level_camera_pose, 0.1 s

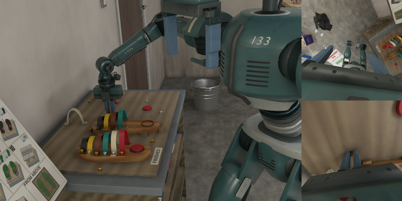R -208 577 1297, 0 100 0, 98 0 -18, 10. L 61 162 603, 0 100 0, -50 0 87, 110. Base. Camera 605, -3 38 93, 100 7 0
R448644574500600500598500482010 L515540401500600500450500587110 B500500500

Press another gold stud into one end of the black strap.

R448639572500600500598500483000
